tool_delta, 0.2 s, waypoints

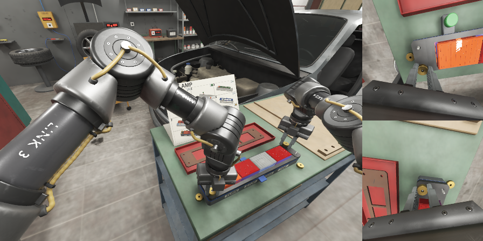R 476 493 497, 0 100 0, 71 0 -71, 23. L 104 492 275, 0 100 0, 100 0 2, 23. Base. Camera 556, 0 59 81, 100 0 0

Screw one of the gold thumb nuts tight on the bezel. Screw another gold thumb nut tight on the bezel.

R502501500500501614477 L499500500500500614477 B500500500
